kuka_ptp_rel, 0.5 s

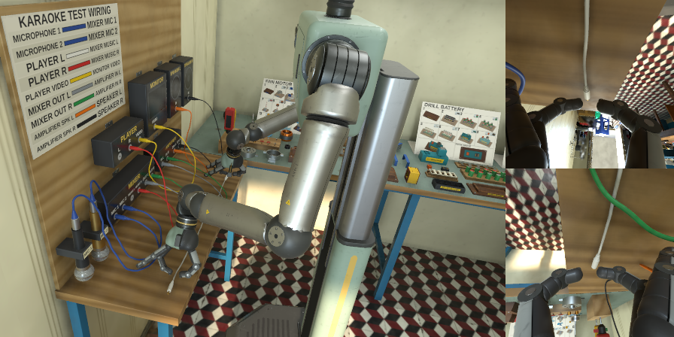R joints -21 37 -19 108 -5 -81 33, 320 -387 36, 9 -41 -91, 99 8 6, 18, tips 0 -19 129, 23 101 131, 0 17 130, -23 98 133. L joints 7 24 -44 93 -14 -94 49, 414 221 34, 11 42 -90, -99 15 -5, 19, tips 0 19 129, 23 -102 129, 0 -17 131, -23 -103 129. Torso joints 937. Base. Camera 228 974 821, 0 -88 -48, -99 -5 9

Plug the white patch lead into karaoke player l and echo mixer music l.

R: PTP_REL {A1 1.28, A2 -0.79, A3 0.33, A4 -1.62, A5 -0.50, A6 0.38, A7 -0.68}
R: GRIP(17.9)
L: PTP_REL {A1 0.80, A2 -0.51, A3 0.00, A4 -1.45, A5 -0.04, A6 0.59, A7 -0.28}
L: GRIP(18.7)
